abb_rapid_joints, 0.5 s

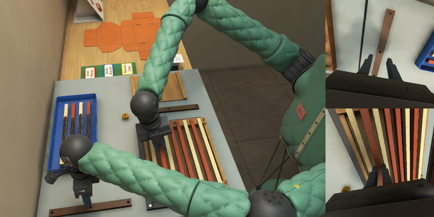R joints 125 18 -121 95 -45 77 150, 725 32 76, -25 1 -97, -97 2 25, 13. L joints 108 27 -106 67 -73 89 36, 980 189 77, 0 0 -100, -2 -100 0, 40. Torso joints 449. Camera 865 814 966, -14 -73 -67, -98 18 0
T_ROB_R: MoveAbsJ [124.6,18.2,-121.3,95.3,-44.6,77.0,150.2], vmax, fine, tool0;
T_ROB_R: g_MoveTo 12.8;
T_ROB_L: MoveAbsJ [107.8,27.3,-106.1,66.5,-72.9,88.8,36.0], vmax, fine, tool0;
T_ROB_L: g_MoveTo 39.8;
Set_torso [449.2];

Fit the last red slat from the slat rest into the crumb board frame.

T_ROB_R: MoveAbsJ [123.3,18.3,-122.0,96.0,-45.6,75.1,150.3], vmax, fine, tool0;
T_ROB_R: g_MoveTo 6.8;
